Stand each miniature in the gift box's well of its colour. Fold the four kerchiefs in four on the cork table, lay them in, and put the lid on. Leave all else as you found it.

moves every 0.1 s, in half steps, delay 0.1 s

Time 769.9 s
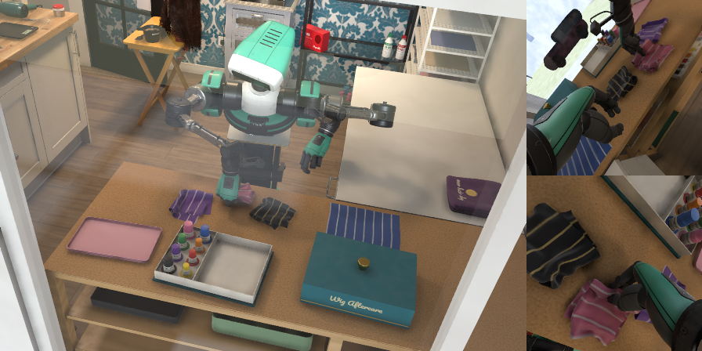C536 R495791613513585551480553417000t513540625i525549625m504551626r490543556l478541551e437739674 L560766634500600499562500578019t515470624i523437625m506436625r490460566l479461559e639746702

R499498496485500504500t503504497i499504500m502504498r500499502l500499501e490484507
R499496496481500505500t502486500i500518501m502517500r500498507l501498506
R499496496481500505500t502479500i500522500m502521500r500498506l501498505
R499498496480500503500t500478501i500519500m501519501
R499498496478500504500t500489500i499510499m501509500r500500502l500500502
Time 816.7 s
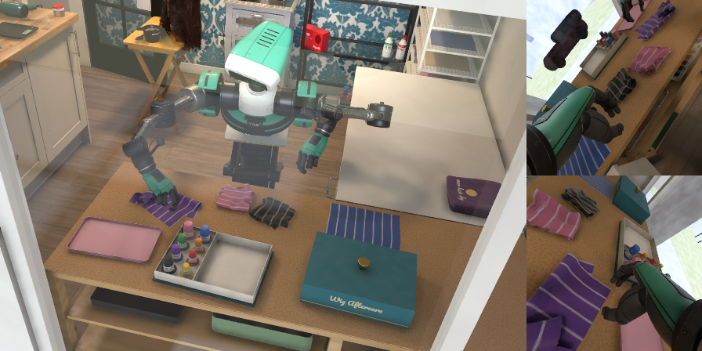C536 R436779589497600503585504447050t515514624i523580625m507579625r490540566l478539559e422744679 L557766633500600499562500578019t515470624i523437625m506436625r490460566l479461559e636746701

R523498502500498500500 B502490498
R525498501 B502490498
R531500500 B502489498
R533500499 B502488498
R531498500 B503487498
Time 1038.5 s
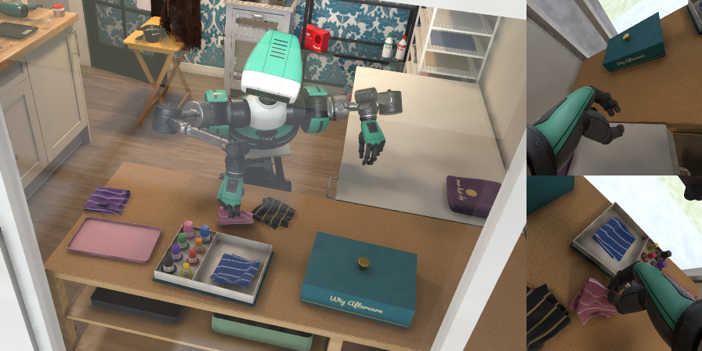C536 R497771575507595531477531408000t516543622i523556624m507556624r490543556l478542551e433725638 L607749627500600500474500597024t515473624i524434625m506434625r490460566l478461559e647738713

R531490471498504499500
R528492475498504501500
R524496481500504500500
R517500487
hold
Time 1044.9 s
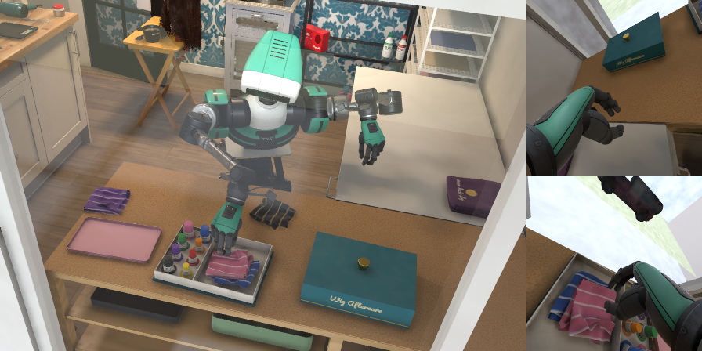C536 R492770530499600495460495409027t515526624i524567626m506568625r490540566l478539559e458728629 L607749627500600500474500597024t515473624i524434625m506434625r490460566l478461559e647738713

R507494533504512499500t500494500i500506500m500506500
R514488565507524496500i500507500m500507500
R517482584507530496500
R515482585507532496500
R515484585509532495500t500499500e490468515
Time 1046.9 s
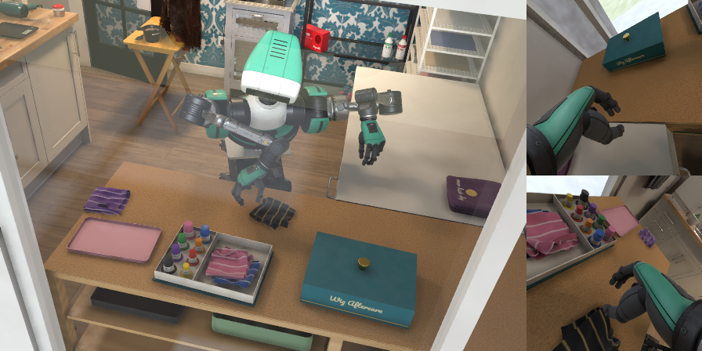C536 R508771590509600500401509493040t515520624i524574626m506575625r490540566l478539559e457714636 L607749627500600500474500597024t515473624i524434625m506434625r490460566l478461559e647738713

R517512553501538498500e515484508
R516510552501536498500
R515514548502532499500
R516510541502528499500e519476516
R511508532502522499500e529458529
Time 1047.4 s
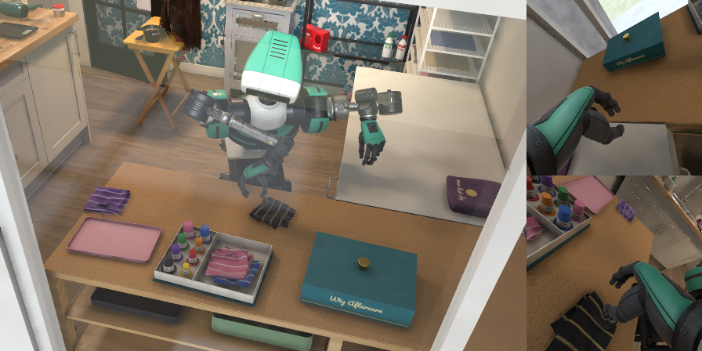C536 R512774602509600497403510523040t515520624i524574626m506575625r490540566l478539559e460711638 L607749627500600500474500597024t515473624i524434625m506434625r490460566l478461559e647738713

R506504523499516498500e530454535
R504502513502510499500e519474522
hold
hold
R498500499
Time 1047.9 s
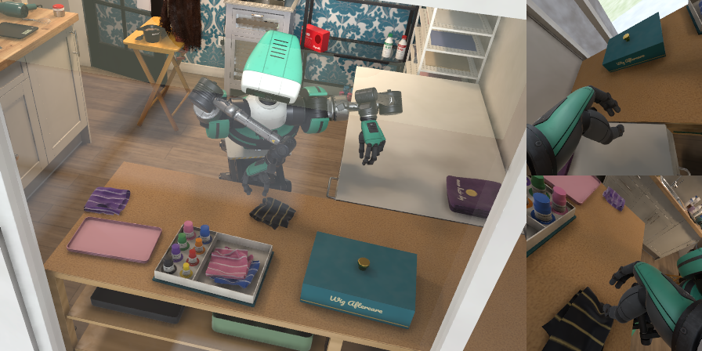C536 R513775606510600497406510533040t515520624i524574626m506575625r490540566l478539559e465703643 L607749627500600500474500597024t515473624i524434625m506434625r490460566l478461559e647738713

hold
hold
R504506499
R506514498501500502500
R510526497502500506500
R513532496502502508500e535510492
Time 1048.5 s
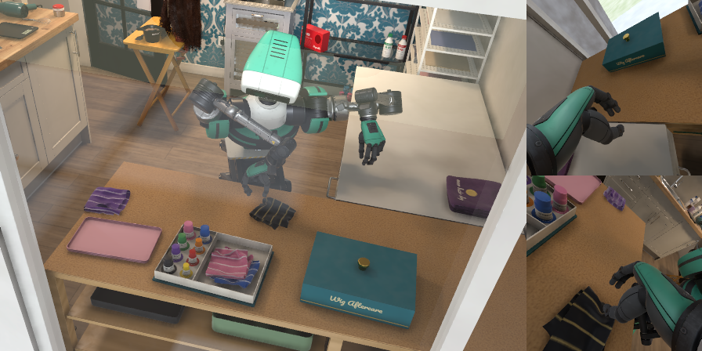C536 R514776606509600497406510533040t515520624i524574626m506575625r490540566l478539559e466704642 L607749627500600500474500597024t515473624i524434625m506434625r490460566l478461559e647738713

R515534496502502508500e540510493
R513534496502502506500e535512492
R510536497501502504500e529514492
R508536498501500504500e523514494
R504534499501500502500e517510495
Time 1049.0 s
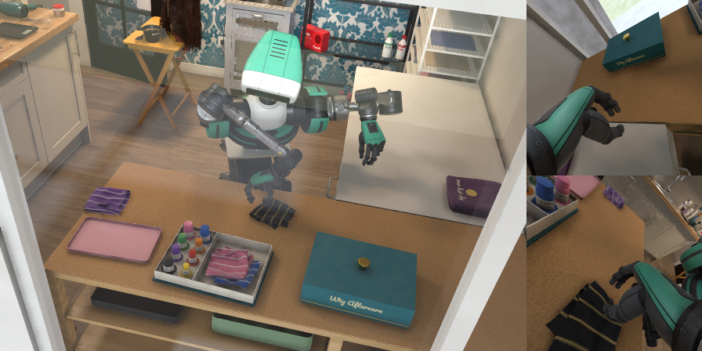C536 R517785605503600499406504535040t515520624i524574626m506575625r490540566l478539559e475707640 L607749627500600500474500597024t515473624i524434625m506434625r490460566l478461559e647738713

R502528499e512506497
R500520500
R501516502
hold
hold
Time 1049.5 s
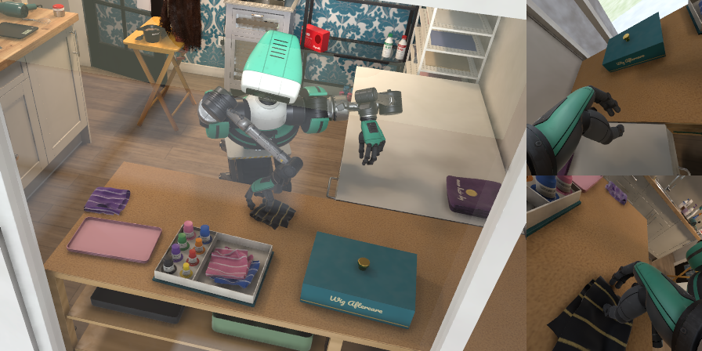C536 R517792604502600499406503535040t515520624i524574626m506575625r490540566l478539559e478709639 L607749627500600500474500597024t515473624i524434625m506434625r490460566l478461559e647738713

hold
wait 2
R500502500
R500504500
hold
hold
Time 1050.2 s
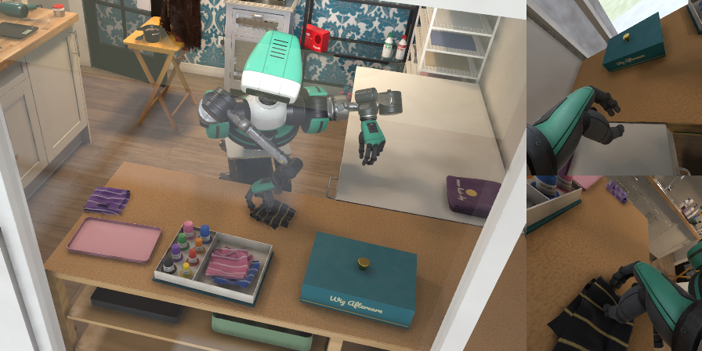C536 R517792604503600499406503535040t515520624i524574625m506575625r490540566l478539559e478710639 L607749627500600500474500597024t515473624i524434625m506434625r490460566l478461559e647738713

hold
R502502499t500505500i500495500m500495500
R504500499m500490500
R506500498i500494500m500496500
R507502496t500505500i500494500m500495500
R505500496i500495500
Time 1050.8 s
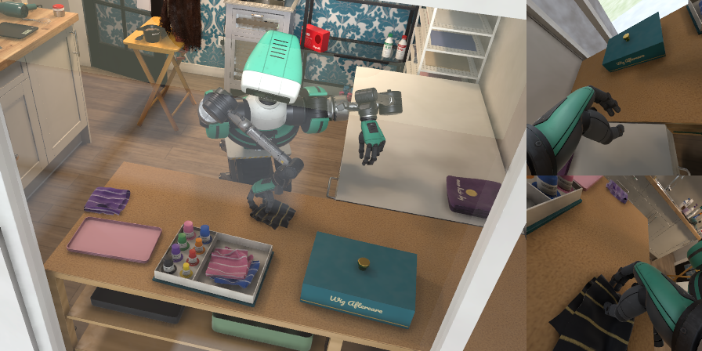C536 R518792604503600499406503535030t515524624i524569626m506568625r490540566l478539559e478710639 L607749627500600500474500597024t515473624i524434625m506434625r490460566l478461559e647738713

R506500498t500504500
R506502498t501504499i500497499m500498499
R508502498t501511497i499493498m500495498r500501498l501501498
Rt502516495i499491497m500492497r500500497
Rt501512497i499494498m500494498r500500497l501501497
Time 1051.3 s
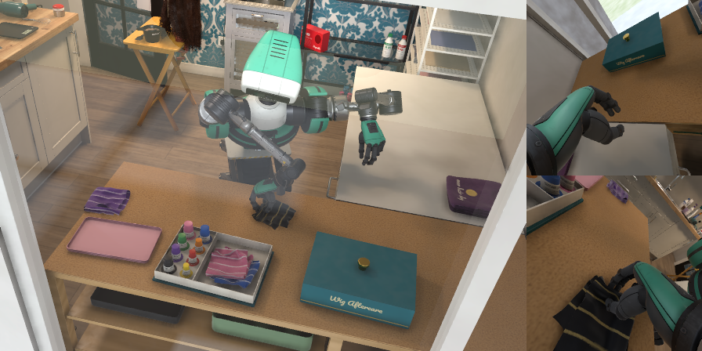C536 R520793604503600499406503535013t515533623i523561624m506562624r490541565l479539558e480711638 L607749627500600500474500597024t515473624i524434625m506434625r490460566l478461559e647738713

Rt501504499i500497500m500497500r500500497
Rt500499501i500500501m500499501r500500497l500500498
Rt499498501i500501501r500500497l500500498
Rt499497501r500500497l500500498
Rt499497501r500501498l500501498
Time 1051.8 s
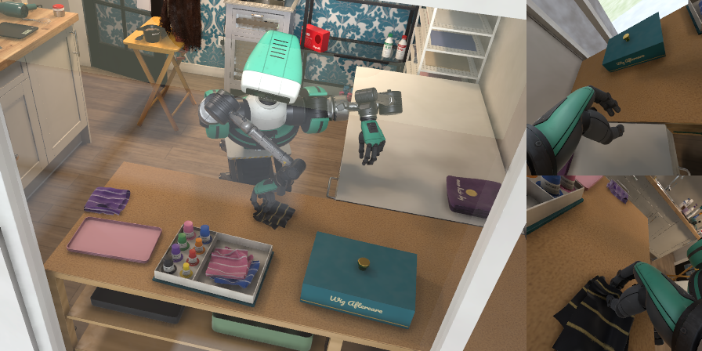C536 R520793604503600499406503535007t516537622i523558624m506560624r490540560l479540555e480711638 L607749627500600500474500597024t515473624i524434625m506434625r490460566l478461559e647738713

Rt499497501
Rm500500501r499501501l500500501
Rt500497501i501501501m500501501r499500502l500499502
Rt500503500i500498500m500498500r500500503l500499503
Rt501511497i500494498m500494497r500500501l500500501
Rt502519493i499490496m499490495r500501498l500501498
R500500500t502518493i499491497m499491496l501501498
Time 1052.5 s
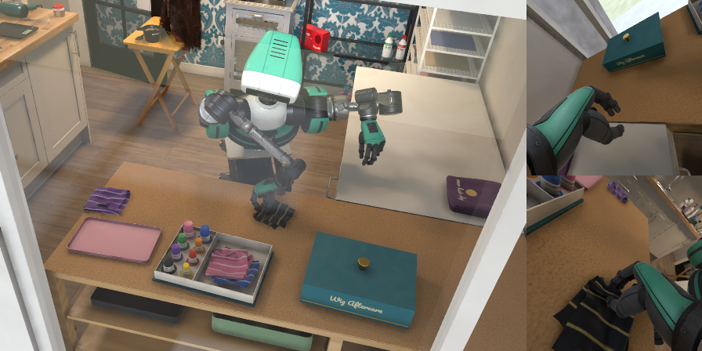C536 R520793603503600499406503535007t515536623i523557624m506559625r490541562l478540556e480711638 L607749627500600500474500597024t515473624i524434625m506434625r490460566l478461559e647738713

Rr500501497l501501498
R502500499r500501497l500501498
Ri498492497m500493497
Rt502515494r500501498l500500498
hold
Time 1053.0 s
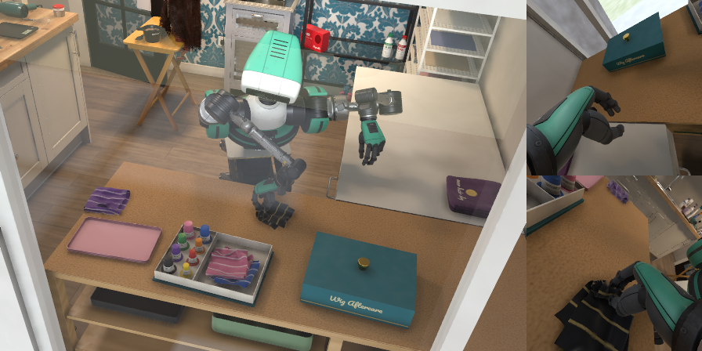C536 R520792603503600499406503535000t515541622i523555624m506555623r490542557l478542552e480711638 L607749627500600500474500597024t515473624i524434625m506434625r490460566l478461559e647738713

hold
R500494500499500498500i499491497m500493497
R500486500499498496500
R500478500498498494500
R498470501496498495500t502516494m499493497e476488504
R498466501496496493500e469492500
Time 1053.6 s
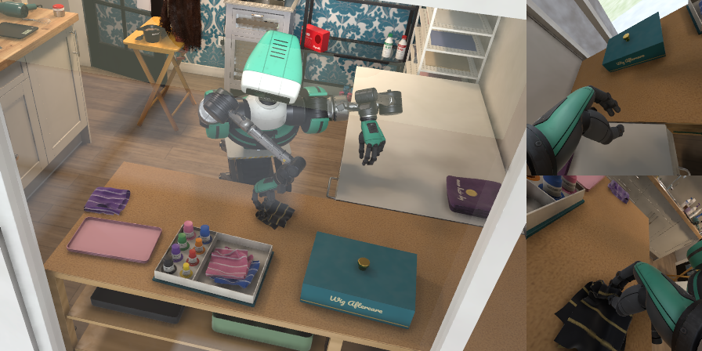C536 R520790603505600499406505534000t515541622i524554624m506554623r490543556l478542551e479710639 L607749627500600500474500597024t515473624i524434625m506434625r490460566l478461559e647738713

R498466499497494490500i498491497e464496498
R498468499497492490500t502516494m500493497e465496499
R499468496497494490500e468498498
R499470498498494492500t502517493i497490496m500492496e472502497
R498474499498496492500e475502499
